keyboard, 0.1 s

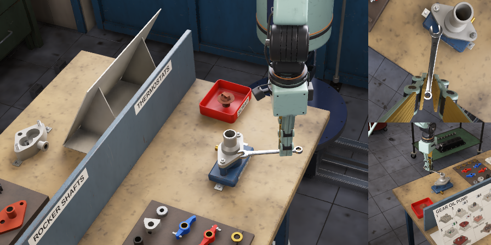R 167 1184 1143, 0 100 0, 0 0 100, 12. Camera 1296, -6 68 73, 100 9 0

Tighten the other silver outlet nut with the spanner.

> a8 f3 w1 x12
